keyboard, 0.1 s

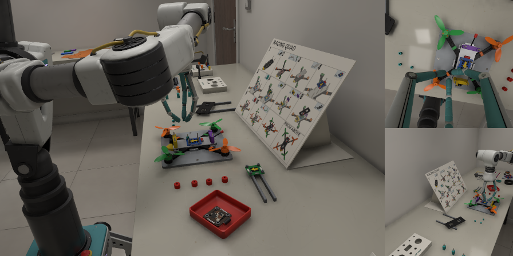R -56 345 818, 0 100 -2, -18 -2 -98, 16, tips 0 -14 199, 13 7 199, -12 7 200. Base. Camera 428, -3 42 91, 100 8 0

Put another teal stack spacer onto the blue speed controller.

> a7 f3 w22 e6
